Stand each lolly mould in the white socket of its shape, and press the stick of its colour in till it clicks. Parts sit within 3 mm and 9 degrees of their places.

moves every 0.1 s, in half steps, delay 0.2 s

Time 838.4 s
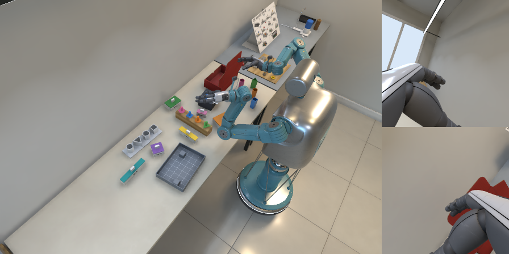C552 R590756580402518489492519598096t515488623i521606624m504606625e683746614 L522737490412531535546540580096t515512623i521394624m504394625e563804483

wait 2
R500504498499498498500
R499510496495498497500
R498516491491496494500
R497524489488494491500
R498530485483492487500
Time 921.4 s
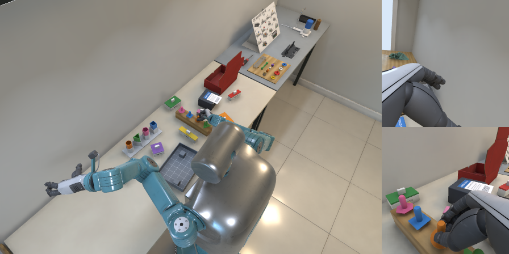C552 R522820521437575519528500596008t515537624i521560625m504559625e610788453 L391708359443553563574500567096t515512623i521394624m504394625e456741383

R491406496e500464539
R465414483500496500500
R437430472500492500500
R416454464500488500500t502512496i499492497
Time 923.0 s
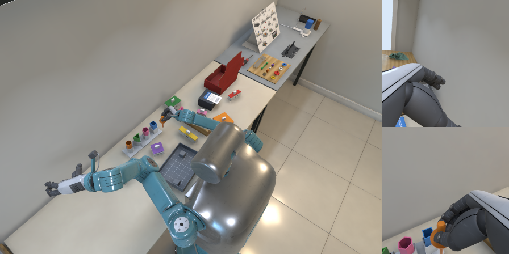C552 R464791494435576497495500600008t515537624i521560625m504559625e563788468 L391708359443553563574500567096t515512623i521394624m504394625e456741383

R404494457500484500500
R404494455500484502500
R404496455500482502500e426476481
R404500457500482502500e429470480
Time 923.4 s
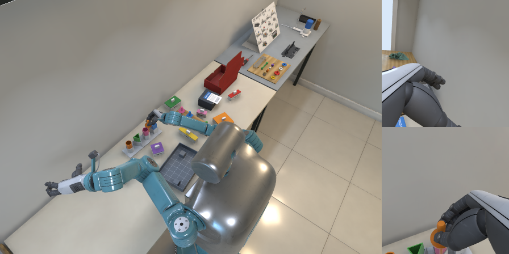C552 R444790485436576489483500599008t515537624i521560625m504559625e546786464 L391708359443553563574500567096t515512623i521394624m504394625e457741383

R405508459500484500500e430470474
R421522463500488500500
R439532472500490502500
R467524485
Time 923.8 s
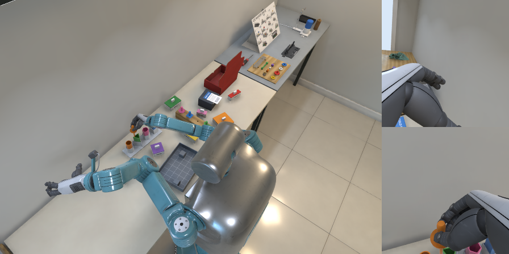C552 R421790474438575480470500595008t515537624i521560625m504559625e527779457 L391708359443553563574500567096t515512623i521394624m504394625e456741383

hold
hold
hold
hold
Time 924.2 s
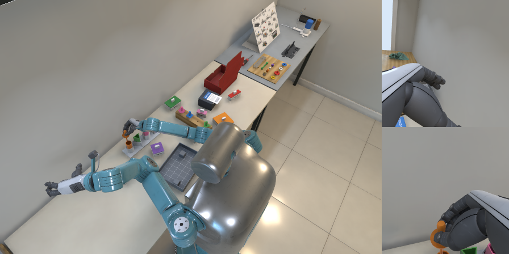C552 R415794471438575477466500594008t515537624i521560625m504559625e524778455 L391708359443553563574500567096t515512623i521394624m504394625e456741383

R503512497505500497500
R504526493507500496500
R503544495505500497500
R500556498502500499500
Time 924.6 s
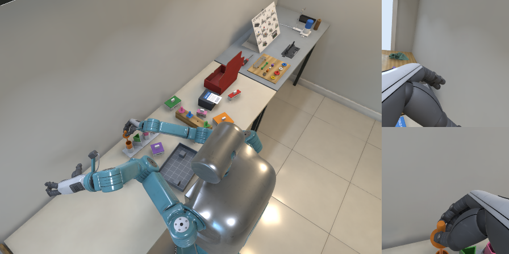C552 R416797470439576480466498594008t515537624i521560625m504559625e525780454 L391708359443553563574500567096t515512623i521394624m504394625e456741383

R500556500
R500546500
R502536499
R500524500
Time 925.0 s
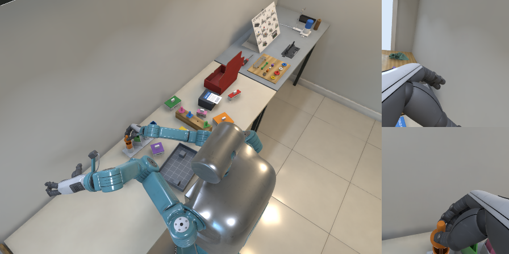C552 R416807470439577480466497594008t515537624i521560625m504559625e526782452 L391708359443553563574500567096t515512623i521394624m504394625e456741383

R500518500
R500516500
R500516500
R498516500
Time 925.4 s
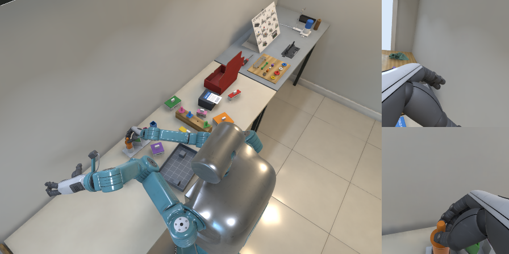C552 R416812470439577480466497594008t515537624i521560625m504559625e526784451 L391708359443553563574500567096t515512623i521394624m504394625e456741383

R498518500
R498522500e496496499
R498520500
hold
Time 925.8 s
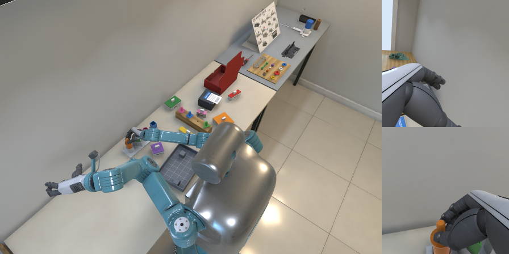C552 R415813470439576481466497594007t516537624i522560625m504559624e526784450 L391708359443553563574500567096t515512623i521394624m504394625e456741383

R500518498
Rt500512496i499490496
hold
R502510499
R504498499
R504482501
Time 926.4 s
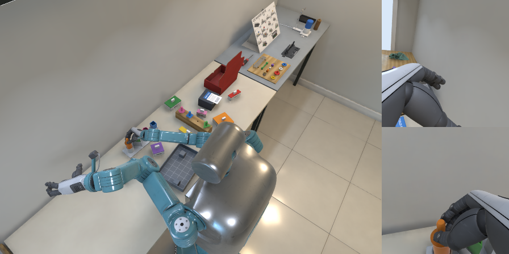C552 R415814470438576481466496594007t516537624i522560625m504558624e526784450 L391708359443553563574500567096t515512623i521394624m504394625e457741383

R502464500
R502462500
R502480500
hold
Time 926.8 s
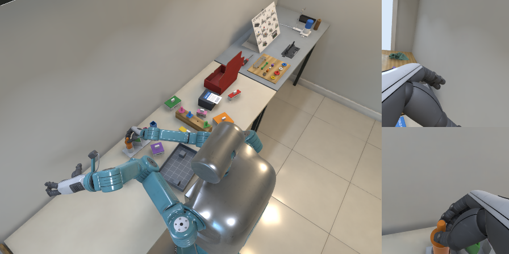C552 R416810470439577480466498594007t515537624i522560625m504559624e526783451 L391708359443553563574500567096t515512623i521394624m504394625e456741383

hold
hold
R500514498
R500528498
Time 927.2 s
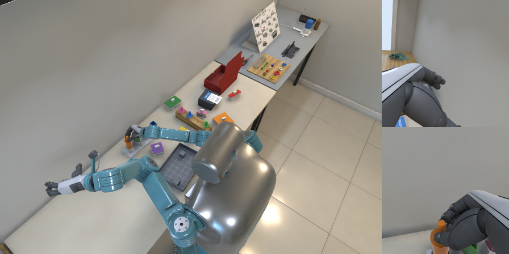C552 R416808470439577480466498594007t515537624i522560625m504559624e526783452 L391708359443553563574500567096t515512623i521394624m504394625e457741383

R500532498
R500524500
R500514500
hold
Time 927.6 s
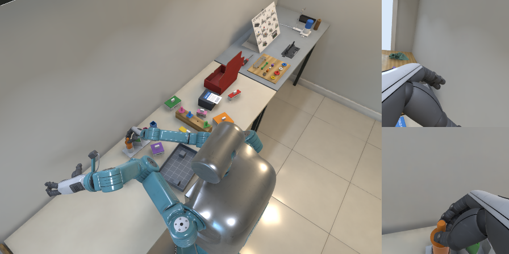C552 R416813470439577480466498594007t515537624i522560625m504559624e527784451 L391708359443553563574500567096t515512623i521394624m504394625e457741383

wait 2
Rt500506498i499495498m500498499
Rt499500500i500499500m500499500
Rt500499500i500501500m500501500
Rt500499500i500502500m500502500
Rt500498500i500502500m500503500
Rt500498500i500503500m500504500
Rt500490500i500509500m500511501
